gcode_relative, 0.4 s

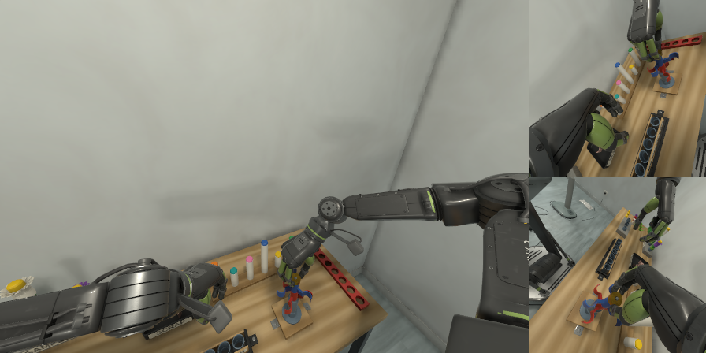R 370 -252 194, -2 0 -100, 5 100 0, 20, tips 12 29 123, 24 63 125, 6 66 125, -10 43 56, -22 42 51. L 367 -23 239, 0 0 -100, -78 63 0, 36, tips 15 -21 124, 24 -72 126, 7 -72 126, -10 -40 66, -22 -39 59. Base. Camera 106 -39 672, 83 -36 -43, -40 -92 0

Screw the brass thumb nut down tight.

T1 G91 G1 X-0.5 Y0.3 Z0.1 A0.0 B-0.1 C-4.5 S5.4
T1 M100 (thumb) 1.2 0.0 0.0
